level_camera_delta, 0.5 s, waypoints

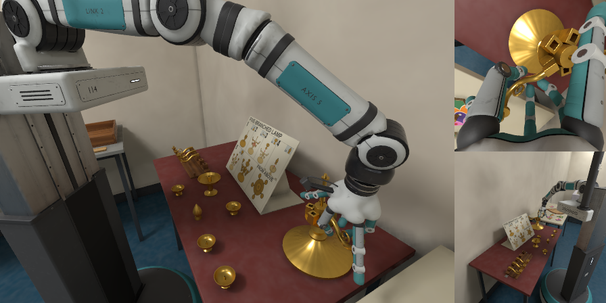R 242 396 407, -4 97 25, 98 -1 20, 27, tips 0 -22 147, 109 -35 133, 13 17 146, -12 17 147, -112 -36 130. Base. Camera 544, -3 40 92, 100 7 0

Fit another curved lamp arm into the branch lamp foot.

R497432492501492499499t500500500i502499499m500500500r500500500l500500499
